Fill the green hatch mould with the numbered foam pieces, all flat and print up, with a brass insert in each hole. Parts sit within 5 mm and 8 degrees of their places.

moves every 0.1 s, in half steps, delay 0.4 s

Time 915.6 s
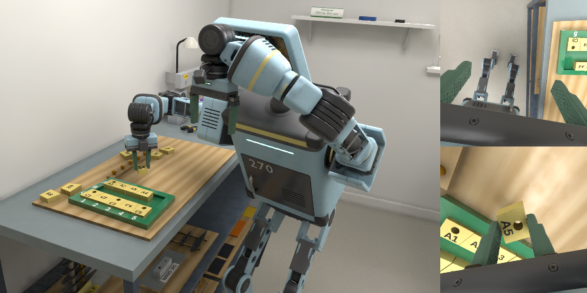C522 R436650555500600501589499546035e449605632 L499575469499600500420499560110e564556446

R544514430499458499500
R526514458499474499500
R513512479499488499500
R504506493
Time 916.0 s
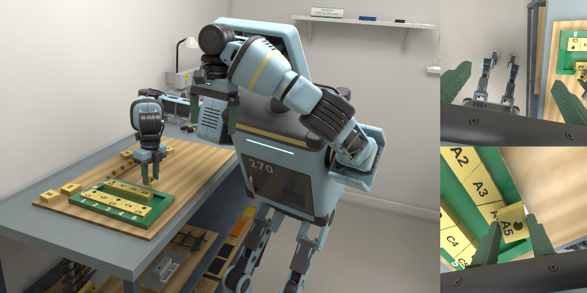C522 R449651531500600501558499582035e433598608 L499575469499600500420499560110e564556446

R501502499499500501500
R500500500
R500500500500500500500
hold
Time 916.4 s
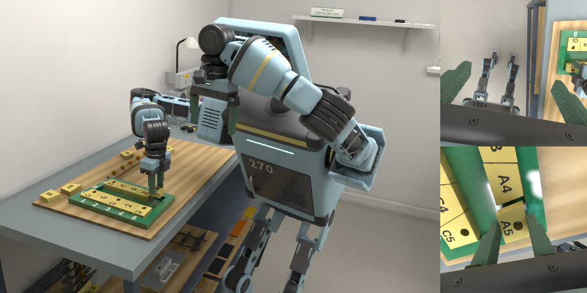C522 R454654523500600501543499590035e429595595 L499575469499600500420499560110e564556446

R497502500
R497504500500498500500
R497506500
R499510501
R500514500
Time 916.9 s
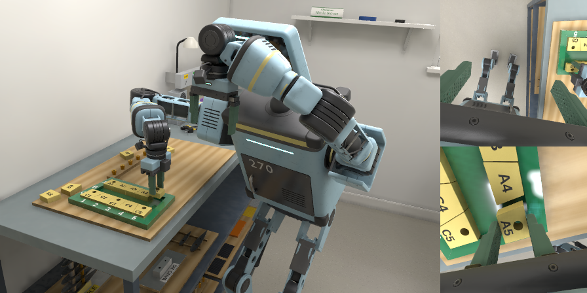C522 R454654523500600500543500590035e429595595 L499575469499600500420499560110e564556446

R500520500
R500522503
R501518507
R501512504
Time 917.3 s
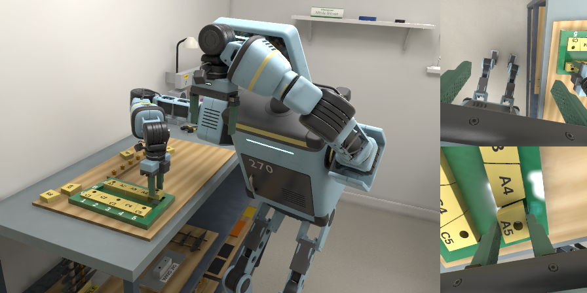C522 R454655523500600500542500591035e429596595 L499575469499600500420499560110e564556446

R501506501500500500513
R500502500
hold
hold
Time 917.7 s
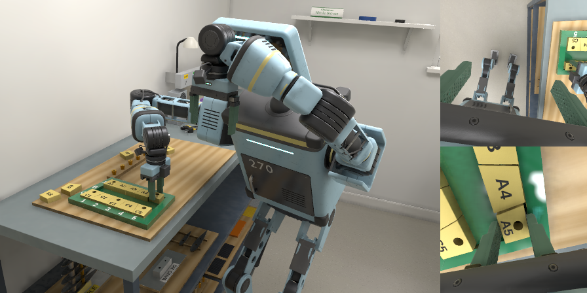C522 R454659524500600500542500591035e429597595 L499575469499600500420499560110e564556446

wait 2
R500490500
R500480500
R497472506500504500500
R488470514500508500513
